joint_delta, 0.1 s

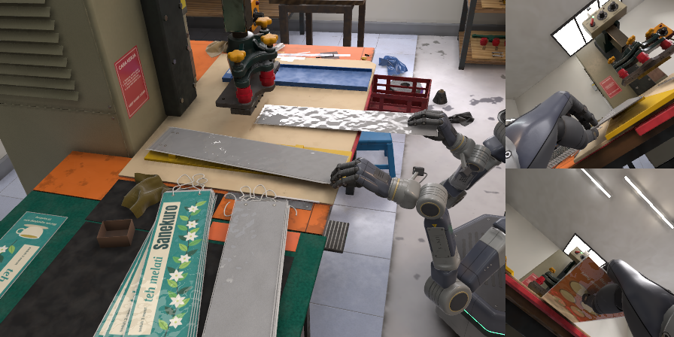R joints -20 39 -41 128 -65 -60 28, 411 9 770, 100 1 4, -4 12 99, 0, tips 15 42 124, 21 55 125, 4 53 125, -13 50 122, -28 51 109. L joints 44 68 -14 100 46 -64 0, 580 342 792, 88 -9 -47, -47 5 -88, 2, tips 15 -36 125, 21 -53 126, 4 -53 125, -13 -51 122, -28 -52 110. Torso joints 13. Base. Camera 422 1336 1580, 29 -75 -59, -95 -30 -9

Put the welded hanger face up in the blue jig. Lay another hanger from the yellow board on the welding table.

R563512501519544562464500t502519492i500491496m500495498r501496498l500500500 L521445524571520519489498t502482493i499508496m500501499r500502500l500501500 T501 B500500500
